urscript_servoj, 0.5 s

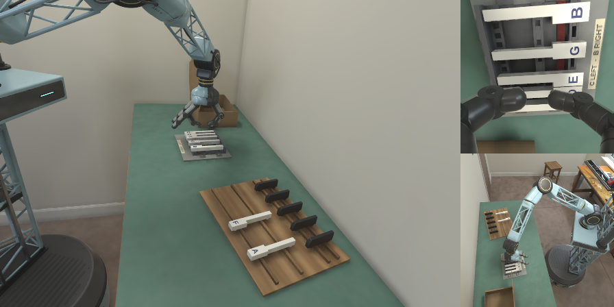R joints -6 63 54 93 -60 57 -121, 609 471 93, 1 0 -100, -92 -38 -1, 23, tips 0 -24 158, 30 125 157, 0 22 160, -30 123 159. Torso joints 579. Base. Camera 880 -593 555, -12 87 -47, 98 18 10
servoj([-0.1014, 1.0997, 0.9499, 1.6318, -1.0514, 0.9882, -2.1088])
rq_move(217)
set_thumb([0.000, -0.024, 0.158])
set_index([0.030, 0.125, 0.157])
set_middle([0.000, 0.022, 0.160])
set_ring([-0.030, 0.123, 0.159])
set_torso([0.579])
set_base([0.000, 0.000, 0.0000])

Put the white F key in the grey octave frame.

servoj([0.0510, 1.0467, 0.9116, 1.6517, -0.9908, 0.9627, -2.0122])
rq_move(218)
set_thumb([0.000, -0.024, 0.157])
set_middle([0.000, 0.021, 0.160])
set_ring([-0.030, 0.125, 0.156])
set_base([0.000, 0.000, 0.0006])
